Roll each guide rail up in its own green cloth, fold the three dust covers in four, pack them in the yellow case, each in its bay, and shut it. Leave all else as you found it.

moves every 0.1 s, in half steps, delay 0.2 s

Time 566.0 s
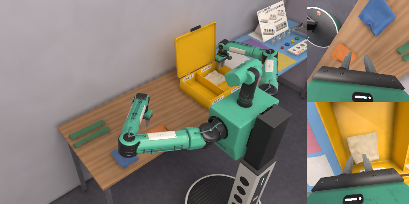C542 R637845731501600501420502440030e703778665 L485835564500600500408501539040e472769472

R500498497498500501500
hold
hold
R500498497
R499498496
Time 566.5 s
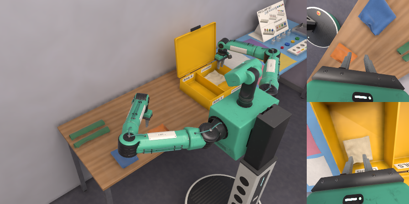C542 R635842728500600500420500440030e704778665 L485835564501600500408501539040e472769473

R496498495
hold
R500498497
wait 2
R483490472 L489498491501504502500
R465482445 L477496483501506502500
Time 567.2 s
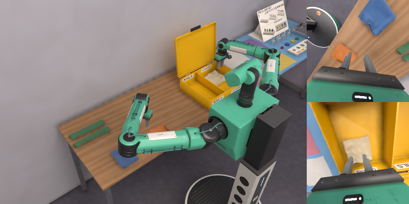C542 R635842728500600500420500440030e703778665 L485835564501600500408501539040e472769472

R457476436e496486501 L472494480500508500500
R457476436500500500503 L472494480500508500500
R456480438 L474494483500508500500
R457484436498500501500 L475494484498508501500
R456484438 L475494484500506503500
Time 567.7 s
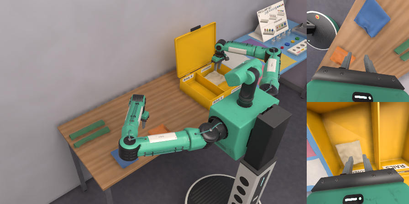C542 R625838713500600500420501440033e704776665 L478834560500600500411500545040e473771467

R454484436 L474494483501506502500
R454486436e475492508 L474494483500508500500
R453490435e473486508 L475496484500508500500
R452494433 L477496486500508500500
R453496435498500501503 L477494486500508500500
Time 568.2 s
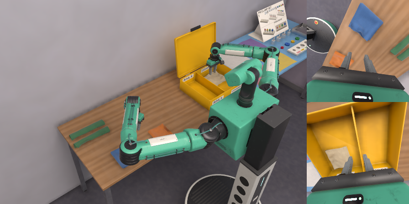C542 R612834696500600500420500440033e699774667 L471833556500600500414500552040e474772463

R450496435 L477494486501506502500
R450498435 L478496484500506503500
R448498432500500500500 L478496484498506501500
R448500432e445492511 L478496487500506500500
R448502432e444490509 L477496489500506500500
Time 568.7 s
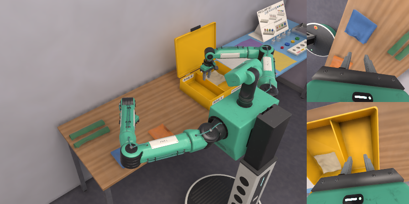C542 R597833678500600500420500440036e688773669 L464832552499600500418500557040e475774459

R446502430e439496509 L477496486500506500503
R446502430e437498507 L478494487500504500500
R446502430498500501503e432496504 L479494489501506502500
R445502429e426494501 L479496489501506502500
R445502429 L478496487498506501500
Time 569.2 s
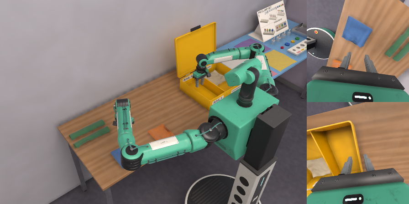C542 R582834658500600500420500440036e672771671 L458831549500600500421500562043e476774457

R443504430 L479494489498506501500
R443506430 L481494490500506500500
R443504430 L481496490500506500500
R442504431501500502503e417500485 L481496490500506500500
R442506431e416500481 L482494489500506500500
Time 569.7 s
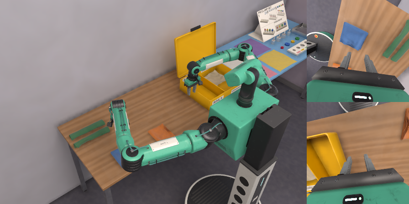C542 R565836639500600499420500440039e650771670 L451831546500600500425500566043e477775456

R443506433e418502476 L482494489501506502500
R442506434e421504474 L481494490500506503500
R443506435e418504468 L484494490498506501503
R443508435 L484494490500506500500
R443512435500500500500 L484494490500504500500
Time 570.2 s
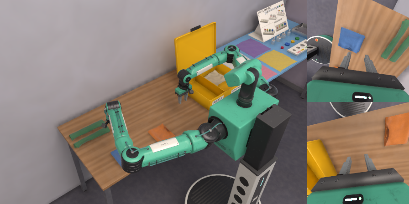C542 R548838620500600500420500440042e627771663 L445830543500600500429500571043e477775455

R443514438 L485494492500506500500
R443518438500500500503 L485492492500506500500
R442522437e424514447 L485492492501506502500e498494504
R443524438503500500500 L486494491500506503503e500490503
R443526438 L486494491498506501500e498496504
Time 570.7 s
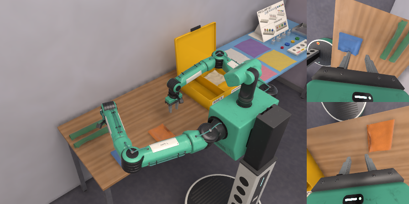C542 R531842603502600500420501440045e606774650 L440829541500600500433500574046e477775455

R441530440 L486494491500506500500e498498504
R440532441500500500500 L488494492500506500500e498498504
R441532440502500499500 L486492493500506500500
R441532440 L488494492500506500500
R445532444 L489494491
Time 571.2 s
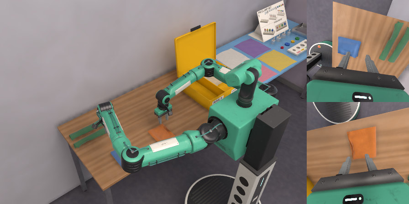C542 R514851586503600502420503440045e588781632 L435828539500600500438500578049e477774455

R468518467 L495494494498502501500
hold
hold
L504496502
hold
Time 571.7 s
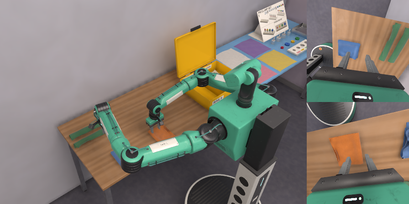C542 R504857576503600502420504440045e581785623 L433827537500600500440500580049e477774455

hold
hold
R504498502
hold
hold
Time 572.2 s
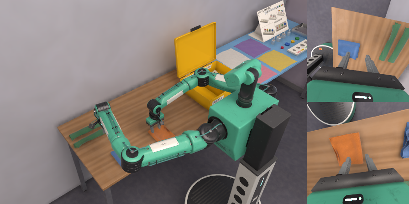C542 R504857576503600502420504440045e581785623 L433827537500600500440500580049e477774455

hold
R504522499502500499500
R504544499e494524487
R504548499e495524488
R503540500
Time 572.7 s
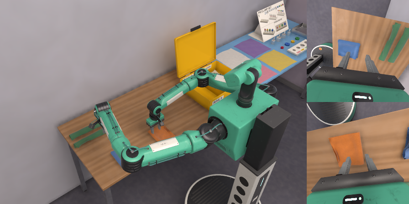C542 R505862576504600503420505440045e581788622 L433827537500600500440500580049e477774455

R504534499
R506528500
R504524502
R503522500
R503516500
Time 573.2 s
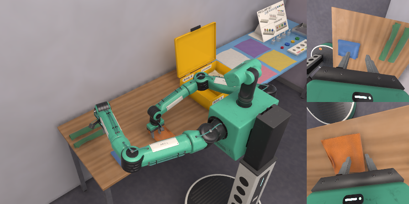C542 R505872577504600503420505440045e581793621 L433827537500600500440500580049e477774455

R504510502
R504504502
R503500500
hold
hold
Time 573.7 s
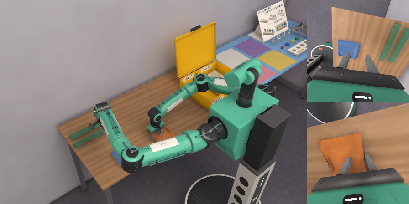C542 R505875577504600503420505440045e581795620 L433827537500600500440500580049e477774455

hold
R504502499
R504504499500498500500
R503504500
R503502500
R503502500
R503504500
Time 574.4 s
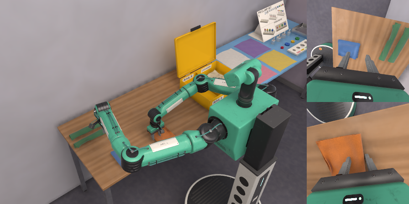C542 R505876577504600503420505440045e581796620 L433827537500600500440500580049e477774455

R503504500
R504504502500500500494
R505504503
R507504505500500500489
R507502505
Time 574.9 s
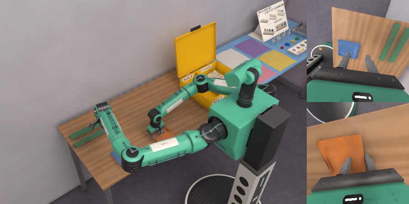C542 R506876577504600503420505440039e581796620 L433827537500600500440500580049e477774455

R508504503500500503490
R508504503
R508504503500500500494
R508502503
R508504503500500500493
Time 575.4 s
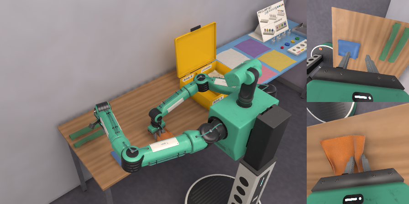C542 R507876578504600503420505440019e582796622 L433827537500600500440500580049e477774455

R510504505
R510502505500502500493
R510502505500502500493
R510506505
R508504503
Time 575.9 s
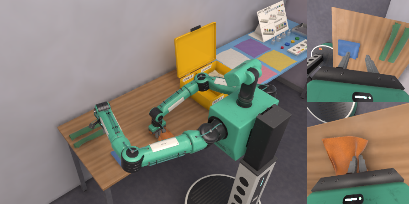C542 R508876579504600503420505440004e583795624 L433827537500600500440500580049e477774455

R508504503
hold
R504504502499500498500
hold
hold
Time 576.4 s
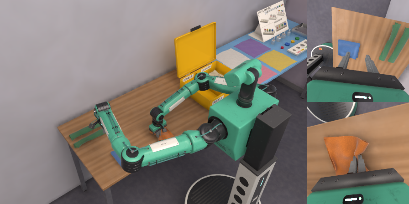C542 R509876580504600503420505440004e583795624 L433827537500600500440500580049e477774455

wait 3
R507492502500500500500
R507482502
R505474503498500501500
R506470500
R507470502500500503500
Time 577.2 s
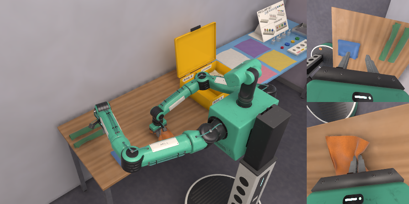C542 R509873580504600503420505440004e584794626 L433827537500600500440500580049e477774455

R505468503
R507468505498500501500
R508468503
R510466505498500501500
R510466505497500503500e508480512
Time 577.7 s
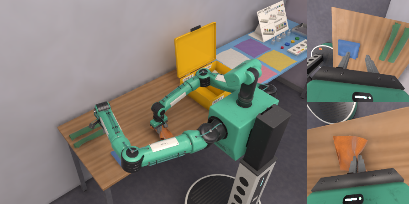C542 R510865581502600502420503440004e586789630 L433827537500600500440500580049e477774455

R508468506 Le498500504
R509468508498500501500
R511468506
R511466506e505474509
R512470508e508478509
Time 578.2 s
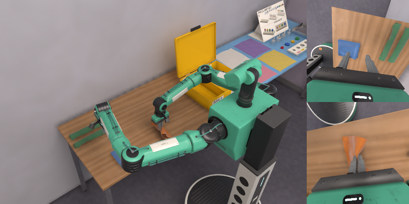C542 R512856583500600500420500440004e589785634 L433827537500600500440500580049e477774455

R512470508
R512468511
R512470511
R512470511
R515470511
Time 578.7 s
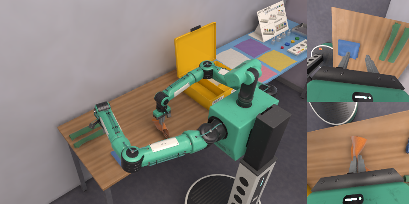C542 R515848585500600500420500440004e591779637 L433827537500600500440500580049e477774455

R516468512
R513472512
R509482508
hold
hold
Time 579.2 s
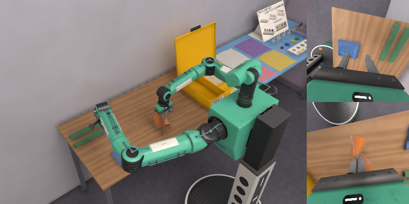C542 R518841588500600500420500440004e595776640 L433827537500600500440500580049e477774455

hold
hold
hold
hold
hold
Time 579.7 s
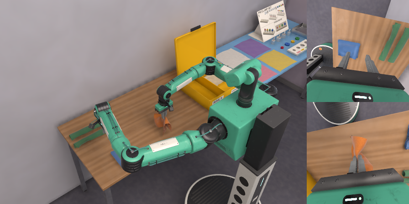C542 R518840588501600500420500440004e595776640 L433827537500600500440500580049e477774455

hold
hold
hold
hold
hold
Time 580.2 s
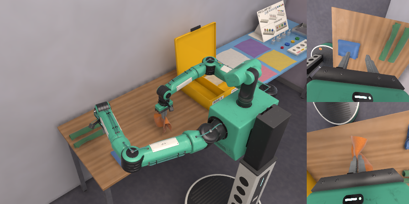C542 R518841588501600500420500440004e595776640 L433827537500600500440500580049e477774455

hold
hold
hold
hold
hold
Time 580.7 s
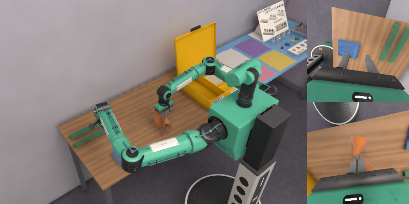C542 R518841588501600500420500440004e595776640 L433827537500600500440500580049e477774455

hold
hold
hold
hold
hold
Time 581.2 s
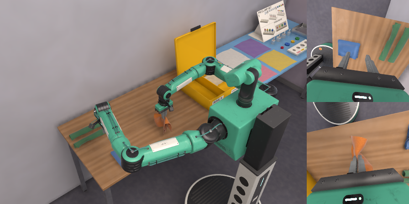C542 R518841588501600500420500440004e595776640 L433827537500600500440500580049e477774455

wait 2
R523486520
R543472540e542480538
R552468547
R552470544
R550472544500500500500
R548474546
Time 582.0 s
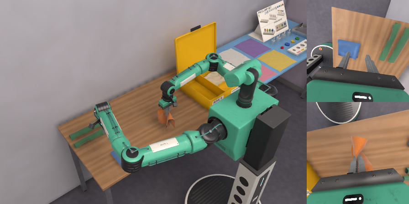C542 R527835597500600500420500440004e605771649 L433827537500600500440500580049e477774455

R551476546
R552476544e551484530
R552478547e556482530
R551482546
R552488544
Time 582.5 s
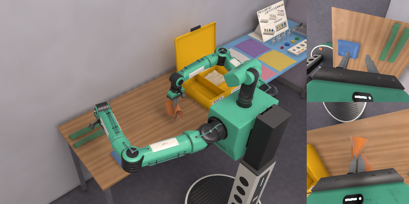C542 R540829609500600500420500440004e621767659 L433827537500600500440500580049e477774455

R554488546
R554490546501500502500
R554494546
R554494546
R554494549e567502518
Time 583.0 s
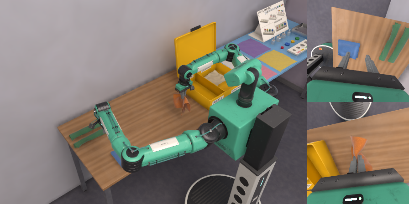C542 R554826622499600500420499440004e639767667 L433827537500600500440500580049e477774455

R555494547497500500500e566500514
R555496547e566500511
R555496547
R556494549
R556494549501500502500
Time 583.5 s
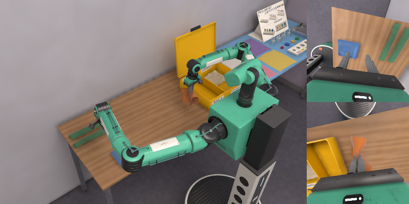C542 R569825636499600499420498440004e658768671 L433827537500600500440500580049e477774455

R556496549
R555496547498500501500
R555496545
R555498545e558502494
R552498544
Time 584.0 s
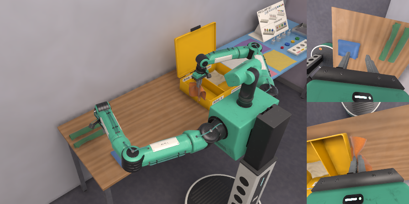C542 R584824649497600499420497440004e678770671 L433827537500600500440500580049e477774455

R552498544
R554500543498500501500
R551504540
R551512540498500501500
R550524541498500501500
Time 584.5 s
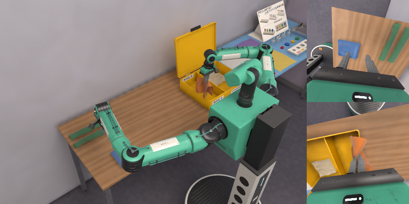C542 R598824662496600498420496440004e694772668 L433827537500600500440500580049e477774455

R548532540498502501500
R547538536498502504500e542514484
R547542536498500504500
R546538534
R543536531498500501500
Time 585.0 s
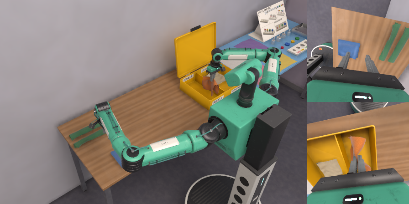C542 R611833673494600496420493440004e708777663 L433827537500600500440500580049e477774455

R542534530498500504500
R541532528
R539528527498500501500
R537528526498500501500
R534530523500500503500
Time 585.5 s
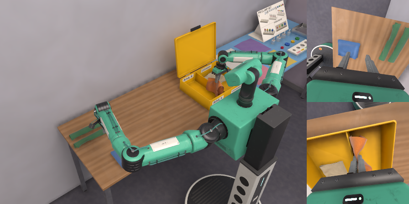C542 R622843681492599494420490440004e717781659 L433827537500600500440500580049e477774455

R533532522500500503500
R530536519498500501500
R525538516498500501500
R522538516500500503500
R523538514498500501500
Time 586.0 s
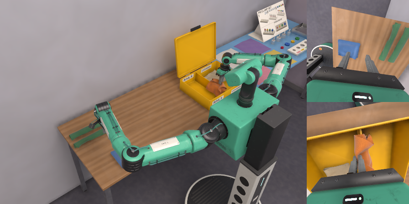C542 R631852688490599493421488440004e722784656 L433827537500600500440500580049e477774455

R526532517498500501500e506500498
R527526519
R528520520
R530518519
R521508511
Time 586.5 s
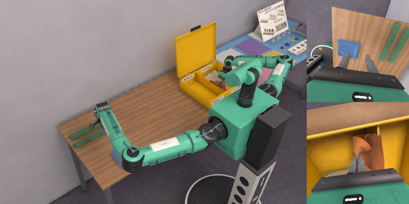C542 R637861693488599492421486440004e724785655 L433827537500600500440500580049e477774455

R508502503
hold
hold
R508502503
R518506511498500501500
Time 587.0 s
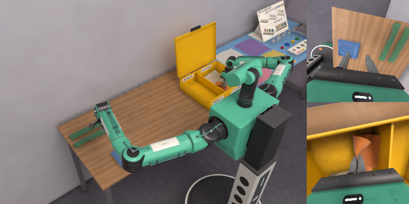C542 R641864695488599492421486441004e725786654 L433827537500600500440500580049e477774455

R523508514497500503500
R522510513
R523510514498500501500
R523510514
R525510516498500501500
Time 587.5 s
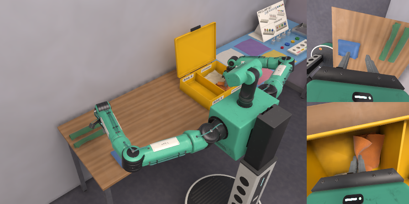C542 R646866699487599490421484441004e726786653 L433827537500600500440500580049e477774455

R525508516
R526508517
R525508516
R516506510
R505500503
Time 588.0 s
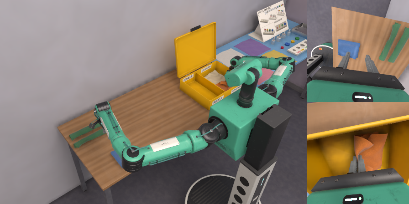C542 R653869704486598489421483441004e727787652 L433827537500600500440500580049e477774455

hold
hold
R503498500502500499506
R507498502503500497516
R511498504503500497500
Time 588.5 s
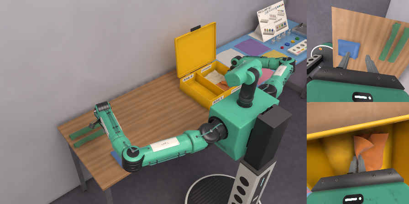C542 R653869705487599490421483441008e727787652 L433827537500600500440500580049e477774455

R511496504503500497510
R511496506505500496500
R512496508505500496500
R514496509505500496500
R518494511505500493500
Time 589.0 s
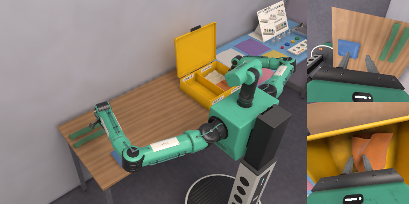C542 R656869707490599493421488440030e728787651 L433827537500600500440500580049e477774455

R519494513506500492500
R519492513506500492500
R516484510506500492500
R512474508508500491497
R510466505509500489500e500484503
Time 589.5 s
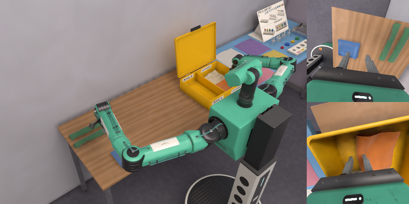C542 R661867710497600498420497440030e729786651 L433827537500600500440500580049e477774455

R507460502508500491500e498484501
R499454496
R487454488500500500504
R473450478497500503500
R461446468495500504500
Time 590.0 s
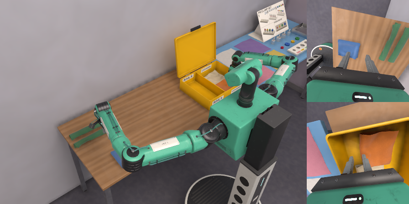C542 R661856710503600503420504440031e730783650 L433827537500600500440500580049e477774455

R450442459
R448442456498500504500
R469464471
R491488489
hold
